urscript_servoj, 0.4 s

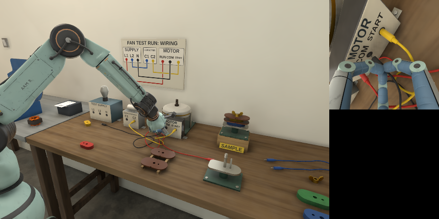R joints 39 29 101 78 29 76, 523 -320 47, 62 -1 -79, -79 0 -62, 2, tips 0 -9 129, 8 2 134, -9 2 133. Torso joints 149. Base. Camera -275 -717 489, 85 41 -34, 44 -90 1
servoj([0.6811, 0.5149, 1.7683, 1.3645, 0.5009, 1.3223])
rq_move(252)
set_thumb([0.000, -0.009, 0.129])
set_index([0.008, 0.002, 0.134])
set_middle([-0.009, 0.002, 0.133])
set_torso([0.149])
set_base([0.000, 0.000, 0.0000])

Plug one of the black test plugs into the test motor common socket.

servoj([0.6740, 0.5230, 1.7505, 1.3491, 0.4979, 1.3444])
rq_move(255)
set_thumb([0.000, -0.004, 0.127])
set_index([-0.008, -0.004, 0.121])
set_middle([0.006, -0.004, 0.122])
